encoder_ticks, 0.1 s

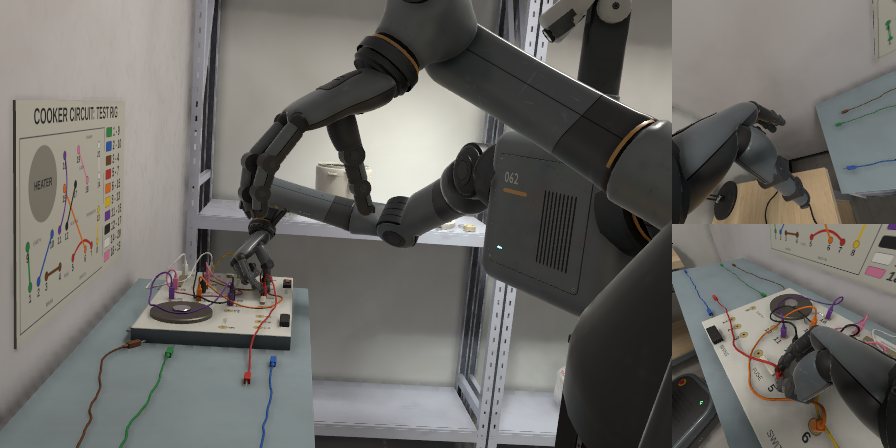R joints 1 58 32 60 87 -102 -36, 359 -619 53, -27 49 -83, 95 26 -15, 0, tips 14 36 122, 24 54 123, 6 45 63, -14 43 56. L joints 64 71 -31 124 71 -97 60, 546 185 372, 0 0 -100, -100 0 0, 96, tips 17 13 122, 29 -106 123, 6 -107 125, -18 -107 121. Torso joints 689. Base. Camera 769 811 468, -37 -91 -17, -93 36 8
2064,2705,2414,2736,3037,888,1641,0,14,36,122,24,54,123,6,45,63,-14,43,56,2771,2851,1696,3462,2858,943,2733,96,17,13,122,29,-106,123,6,-107,125,-18,-107,121,689,0,0,2048

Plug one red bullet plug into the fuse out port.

2063,2704,2414,2737,3038,886,1644,0,20,61,112,22,31,111,6,45,63,-13,42,57,2774,2849,1695,3460,2857,942,2732,96,17,13,122,29,-106,123,6,-107,125,-18,-107,121,688,0,0,2048
